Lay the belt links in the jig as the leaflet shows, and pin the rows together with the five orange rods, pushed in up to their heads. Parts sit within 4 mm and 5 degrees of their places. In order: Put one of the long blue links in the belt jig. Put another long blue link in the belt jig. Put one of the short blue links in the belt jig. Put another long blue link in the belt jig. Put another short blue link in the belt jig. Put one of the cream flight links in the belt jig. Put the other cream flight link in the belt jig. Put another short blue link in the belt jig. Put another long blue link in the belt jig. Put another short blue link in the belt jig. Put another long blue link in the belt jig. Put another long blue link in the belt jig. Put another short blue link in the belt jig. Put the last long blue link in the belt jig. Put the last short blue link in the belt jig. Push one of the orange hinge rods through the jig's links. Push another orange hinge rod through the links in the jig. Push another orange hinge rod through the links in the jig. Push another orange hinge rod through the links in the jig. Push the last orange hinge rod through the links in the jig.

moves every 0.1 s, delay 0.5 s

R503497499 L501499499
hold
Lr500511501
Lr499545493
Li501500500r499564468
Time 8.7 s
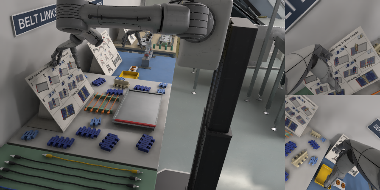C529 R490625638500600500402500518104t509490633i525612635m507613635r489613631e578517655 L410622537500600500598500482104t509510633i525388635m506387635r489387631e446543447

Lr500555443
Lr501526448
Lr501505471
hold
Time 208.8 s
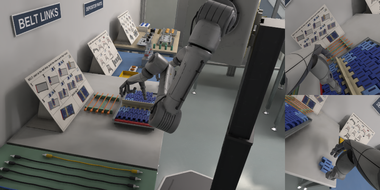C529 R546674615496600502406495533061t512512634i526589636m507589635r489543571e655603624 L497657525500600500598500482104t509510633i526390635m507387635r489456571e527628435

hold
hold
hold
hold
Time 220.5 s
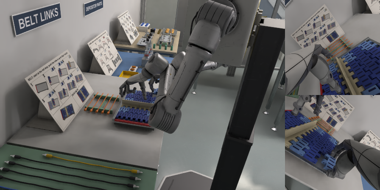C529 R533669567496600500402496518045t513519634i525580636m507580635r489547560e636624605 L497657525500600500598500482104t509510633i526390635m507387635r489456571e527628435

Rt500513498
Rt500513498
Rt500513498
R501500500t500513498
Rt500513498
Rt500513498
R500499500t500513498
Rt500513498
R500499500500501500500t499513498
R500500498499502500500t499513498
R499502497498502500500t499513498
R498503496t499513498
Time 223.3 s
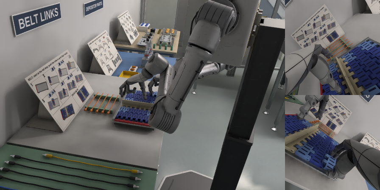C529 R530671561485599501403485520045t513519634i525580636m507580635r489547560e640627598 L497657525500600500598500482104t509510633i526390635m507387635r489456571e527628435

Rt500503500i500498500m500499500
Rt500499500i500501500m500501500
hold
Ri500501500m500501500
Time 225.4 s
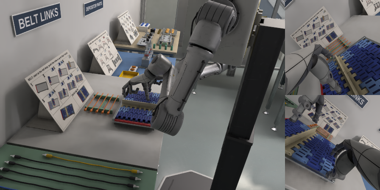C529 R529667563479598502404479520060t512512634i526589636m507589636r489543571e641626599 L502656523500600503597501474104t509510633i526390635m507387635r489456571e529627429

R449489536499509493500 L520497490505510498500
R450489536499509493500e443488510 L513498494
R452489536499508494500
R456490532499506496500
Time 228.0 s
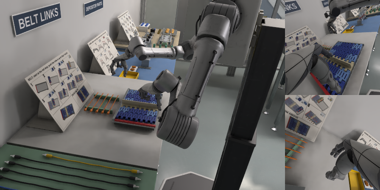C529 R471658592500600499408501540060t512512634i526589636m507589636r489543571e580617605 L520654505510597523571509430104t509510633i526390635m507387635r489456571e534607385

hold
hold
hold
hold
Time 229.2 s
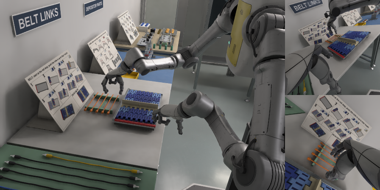C529 R469657534500600500402500518060t512512634i526589636m507589636r489543571e571617573 L536654460504597526585510448104t509510633i526390636m507387635r489456571e575607348

Rt499492501i497510501m498478489
Rt497484500i494516500m498463469
Rt497481499i494516500m500465453
Rt498485498i494513498m501480461
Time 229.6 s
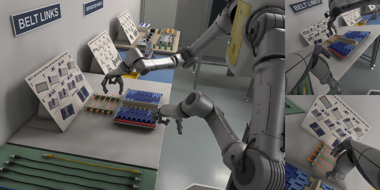C529 R468657535500600500402500519060t512512634i526589636m507589636r489543571e571617573 L536654461505597525585510448104t509510633i526390635m507387635r489456571e575607348

Ri498508498m501494476
Ri498503499m501498492
Rm500500495
R501500500t500502500i498499500
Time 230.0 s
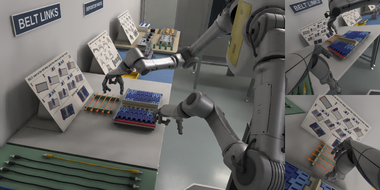C529 R468657534500600500402500519062t511505635i523599637m506566623r489543571e571617573 L536654460504597526585510448104t509510633i526390635m507387635r489456571e575607348

R500506501t501506501i499495501
R499513501t501509501i499491501
R499522501t502510500i500490500
R498528501t502510500i500490500
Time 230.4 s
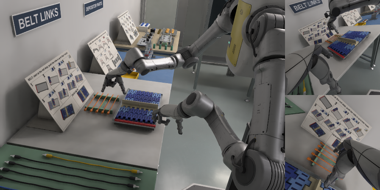C529 R468657534500600500402500519072t509490633i518610635m507546582r489543571e571617573 L536654460504597526585510448104t509510633i526390635m507387635r489456571e575607348

R498526501t502510500i500490500
R499519500t502510500i500490500
R500510500t502511500i500490500
Rt502511500i500490500
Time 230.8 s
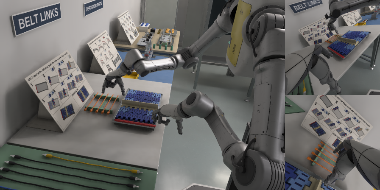C529 R468661535500600500402500519062t510497634i516604636m506547580r489543571e571618571 L536654460504597526585510448104t509510633i526390636m507387635r489456571e575607348

Rt502511500i500490500
Rt502510500i500489500
Rt501508500i500489499
Rt501507500i500488499
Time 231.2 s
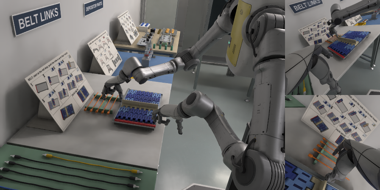C529 R467670535500600500402501518046t512508634i516592636m506547580r489543571e572619569 L536654460504597526585510448104t509510633i526390636m507387635r489456571e575607348

Rt501507500i500494500
Rt501508500i500496500
R501499501501500500500t501509500i500496500
Rt500501500i500497500
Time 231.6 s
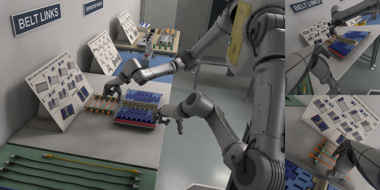C529 R467671535500600500402500519026t514521634i516578636m506547580r489543571e572619568 L536654460505597526585510448104t509510633i526390636m507387635r489456571e575607348

Rt500502499i501493499m500500497r500501498
Rt500500501i500499500m500500501r500500501
R501499500t500499500m500500501r500500501
Rt500504499i500497499m500500501r499500500
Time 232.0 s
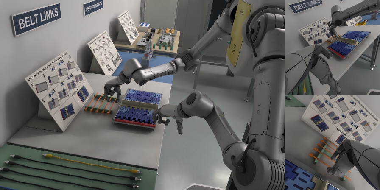C529 R467671535500600500402500519015t515528634i516571635m507547580r489543571e572619569 L536654460504597526585510448104t509510633i526390636m507387635r489456571e575607348

Rt500502500i499500500m500501500r500500501
R501503500t500503500i500499500r500501500
R502508499t500504499i500497499m500500498r500500498
R503511499t500501500i500501500m500500501r501500500
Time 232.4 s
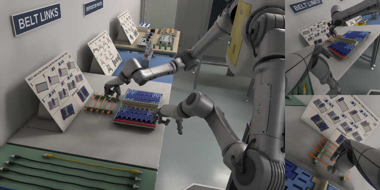C529 R467671535500600501402500519008t515532634i517566635m507547580r489543571e572619568 L536654460504597526585510448104t509510633i526390635m507387635r489456571e575607348

R502512499r500499501
R502511500500500501500
R502509501
R501506501
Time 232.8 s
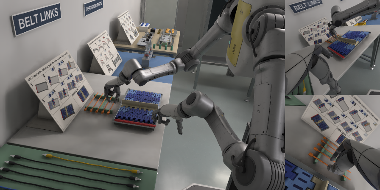C529 R467672535500600501402500519006t516534634i517565635m507547580r489544571e572619568 L536654460504597526585510448104t509510633i526390636m507387635r489456571e575607348

hold
hold
hold
hold
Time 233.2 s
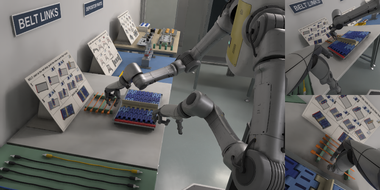C529 R467677534500600501402500518005t516535634i517566635m507547581r489543572e573621566 L536654460504597526585510448104t509510633i526390635m507387635r489456571e575607348

Rt500501500
R501499500t501504500i500497500
hold
Rt500504500
Rt500503500i500497500
Rt500503500i500497500
Rt500503500i500497500
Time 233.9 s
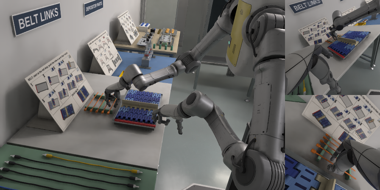C529 R467679535500600501402500519005t516536634i517566635m507547581r489543572e573621566 L536654460504597526585510448104t509510633i526390635m507387635r489456571e575607348

Rt500503500i500496500
Rt500499500
R501499500t500501500i500499500
Rt501505498i501496498m500500498r500501498
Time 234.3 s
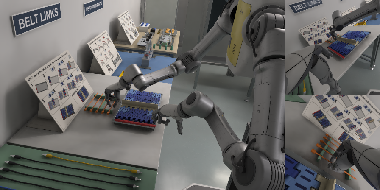C529 R467679534500600501402500519000t517540634i517562635m507547581r489543572e573621566 L536654460504597526585510448104t509510633i526390636m507387635r489456571e575607348

Rt501507498m500500496r500500497
Rt501507498i501495498r500500497
Rt500506499m500500497r500500497
Rt500505499m500500497r500500497
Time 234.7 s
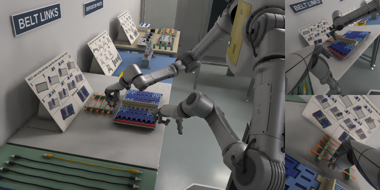C529 R467679534500600501402500519000t517540634i517560636m507547581r489543572e573621566 L536654460504597526585510448104t509510633i526390635m507387635r489456571e575607348

R501498500m500500497r500500497
R501493501m500500497r500501497e497496505
R501485501
R501475501m500500498
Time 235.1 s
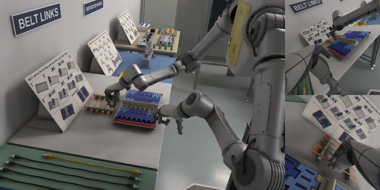C529 R467679534500600501402500519000t517542634i518559635m507547577r489543569e573621566 L536654460504597526585510448104t509510633i526390635m507387635r489456571e575607348

R502468500500499500500
R507468498500497500500
R515474495500494500500
R529482490500489499500
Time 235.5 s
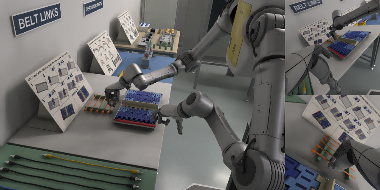C529 R467677534500600501402499519000t517542634i518559635m507548574r489544565e573621567 L536654460505597526585510448104t509510633i526390635m507387635r489456571e575607348

R541488486500483499500e522498524
R551493483499478499500e527496530
R556497480499474499500e529493532
R557499479499472499500
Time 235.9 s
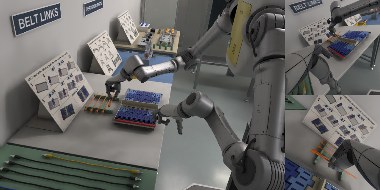C529 R469665534499600501401499516000t517542634i518559635m507548572r489544564e572619570 L536654460505597526585510448104t509510633i526390635m507387635r489456571e575607348

R556499479499472499500
R556499479498472498500
R557499479498471498500
R557499480499471498500
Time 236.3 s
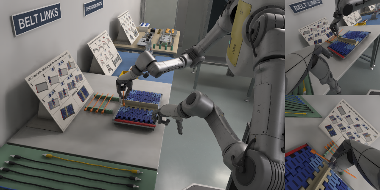C529 R489660526499600501401499484000t517542634i518559635m507548572r489544564e585618583 L536654460505597526585510448104t509510633i526390636m507387635r489456571e575607348

R557499480499471498500
R557498479499472498500
R557498478499472498500
R556499479499472498500
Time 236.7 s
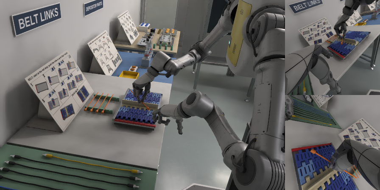C529 R512660517500600500415500447000t517542634i518559635m507548572r489544564e594612594 L536654460505597526585510448104t509510633i526390635m507387635r489456571e575607348

R556499479499472498500
R554502480499477498500
R548505482499482498500
R537512486499489498500
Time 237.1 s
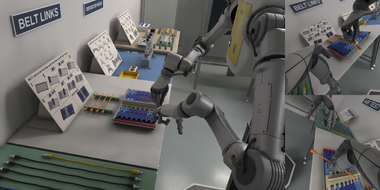C529 R535659508501600500443500418000t517542634i518559635m507548572r489544564e597606601 L536654461504597526585510448104t509510633i526390635m507387635r489456571e574607348

R524519491500494499500
R512526495
R504529499
R500525500
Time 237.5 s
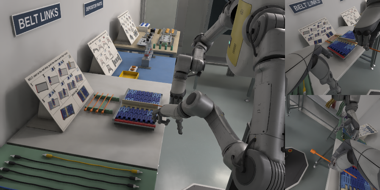C529 R555659500502600500471500404000t517542634i518559635m507548572r489544564e597604603 L536654461505597526585510448104t509510633i526390635m507387635r489456571e574607348

R499516500
R499508500
hold
hold
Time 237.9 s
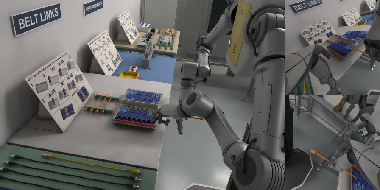C529 R563670497503600500479501402000t517542634i518559635m507548572r489544564e601608600 L536654460504597526585510448104t509510633i526390635m507387635r489456571e574607348

hold
hold
R497500501500500501500
R493501502500500502500t501506498i500496499m500500499r500501499
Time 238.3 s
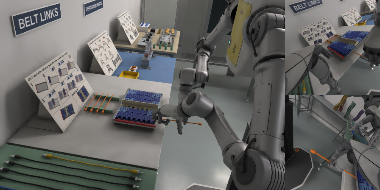C529 R562675497503600500479501402000t517542634i518559635m507548572r489544564e601609599 L536654461504597525585510448104t509510633i526390636m507387635r489456571e574607348

R492501502
R494501501
R495500501
R495499501
R494499502
R495500502
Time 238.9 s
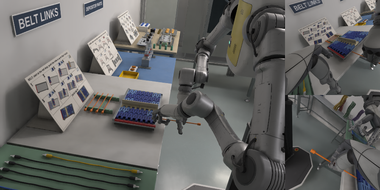C529 R561675497502600500479500402000t517542634i518559635m507548572r489545564e601609599 L536654460504597526585510448104t509510633i526390635m507387635r489456571e574607348

R497500501
hold
hold
hold
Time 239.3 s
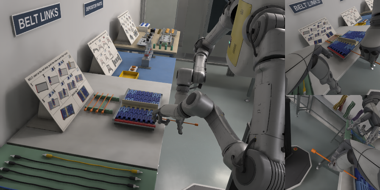C529 R558675498501600500479500402000t517543634i517560635m507548571r489545563e599609599 L536654460504597526585510448104t509510633i526390635m507387635r489456571e574607348

hold
R504499500
R507499499
R510499499
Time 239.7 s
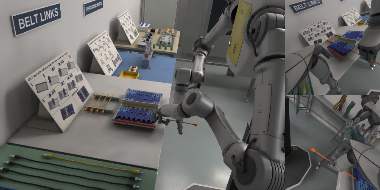C529 R557675498501600500479500402000t517544634i517560635m507548571r489545563e598608599 L536654460504597526585510448104t509510633i526390636m507387635r489456571e574607348

R509499499
R506499499
R503500499
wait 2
Rt500504499i501494498
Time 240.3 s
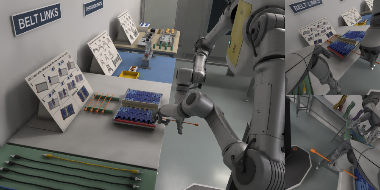C529 R559675498501600500479500402000t517544634i517560635m507548571r489545563e600609599 L536654461505597526585510448104t509510633i526390636m507387635r489456571e574607348

hold
hold
R499499502499498499500
R497499504499496499500
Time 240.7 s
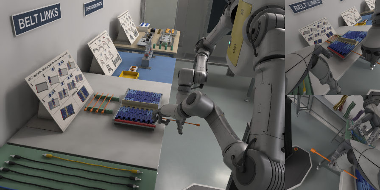C529 R560675498501600500479500402000t517544634i517560635m507548571r489545563e601609599 L536654460505597526585510448104t509510633i526390636m507387635r489456571e574607348

hold
hold
hold
hold
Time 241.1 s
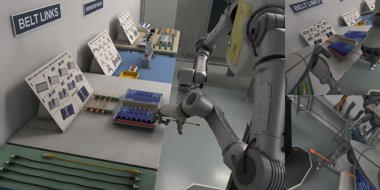C529 R560675498501600500479500402000t517543634i517559635m507548571r489545563e601609599 L536654460504597526585510448104t509510633i526390635m507387635r489456571e574607348

hold
hold
hold
hold
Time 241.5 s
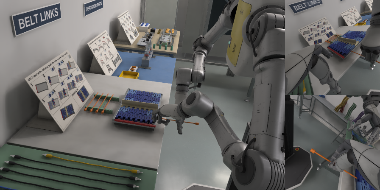C529 R559675499502600499482500402000t517543634i517559635m507548571r489545563e598607601 L536654461505597526585510448104t509510633i526390635m507387635r489456571e574607348

hold
R501500499
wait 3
R502500499500501499500
hold
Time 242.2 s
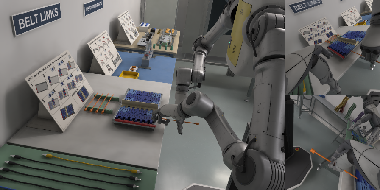C529 R559675499502600499482500402000t517543634i517559635m507548571r489545563e598607601 L536654461504597526585510448104t509510633i526390636m507387635r489456571e574607348

R499500500501501500500
R496499501
R495499501
R494499501
R494500500
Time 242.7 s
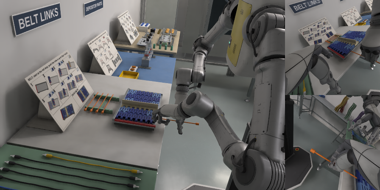C529 R559675498503600499482500402000t517543634i517559635m507548571r489545563e598607600 L536654461504597526585510448104t509510633i526390635m507387635r489456571e574607348

R495500500
R498499500
hold
hold
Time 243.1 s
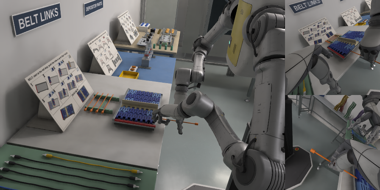C529 R558675499503600500481501402000t517543634i517559635m507548571r489545563e597607600 L536654460504597526585510448104t509510633i526390636m507387635r489456571e574607348

hold
hold
R492500502499499500500
R483500503499498499500
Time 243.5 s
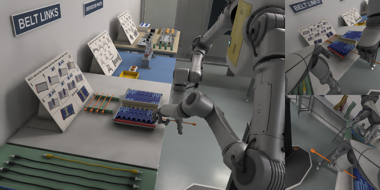C529 R555675499503600500481501402000t517543634i517559635m507548571r489545563e595607600 L536654460504597526585510448104t509510633i526390635m507387635r489456571e574607348

R477499504
R476499503
R476499503
R476498503
R476498504
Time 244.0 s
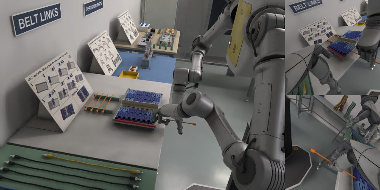C529 R553675499503600499482500402000t517543634i517559635m507548571r489545563e591605600 L536654460504597526585510448104t509510633i526390636m507387635r489456571e574607348

R476499504
R477499505
R481499504
R489499502
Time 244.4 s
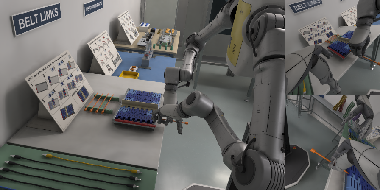C529 R543675501504600499483500402000t517543634i518559635m507548571r489545563e582602600 L536654461504597525585510448104t509510633i526390636m507387635r489456571e574607348

R497499501
hold
hold
Rt500504499i500497499
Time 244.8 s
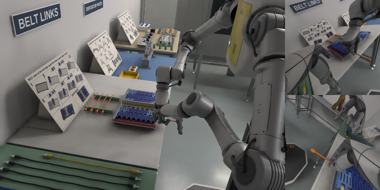C529 R534675502504600499483500402000t517543634i518559635m507548571r489545563e576599599 L536654460504597525585510448104t509510633i526390636m507387635r489456571e575607348

Rt500501500i500499500
Rt500499500i500501500
hold
Rt500499500i500501500
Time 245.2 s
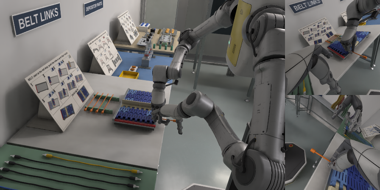C529 R531675503504600499483500402000t517543634i518559635m507548571r489545563e574598599 L536654460504597526585510448104t509510633i526390635m507387635r489456571e575607348

Rt500499500i500501500
Rt499497500i499503500
Rt499494500i499505500m500500502r500499502
Rm500498504r500499505
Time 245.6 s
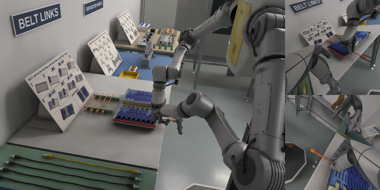C529 R531675503504600499483500402000t517542635i517560636m507548571r489545563e574598599 L536654460505597526585510448104t509510633i526390636m507387635r489456571e575607348

Rm500499505r500499506
Rm500499504r500499505
hold
R502498500m500500502r500499502
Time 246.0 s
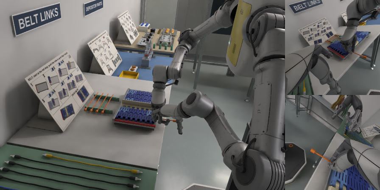C529 R531675503504600499483500402000t517540635i517562635m507548571r489545563e574598599 L536654460504597526585510448104t509510633i526390635m507387635r489456571e575607348

R507493499m500500502r500500501
R514488498m500500502
R525489499500500501500m500501502
R535493501500500502500
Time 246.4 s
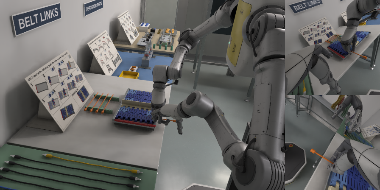C529 R531675503504600499483500402005t516535635i517566635m507546577r489544570e574598599 L536654460504597526585510448104t509510633i526390635m507387635r489456571e575607348

R543496501500501502500
R545497501501501502500
R539499500
R529502499500500501500
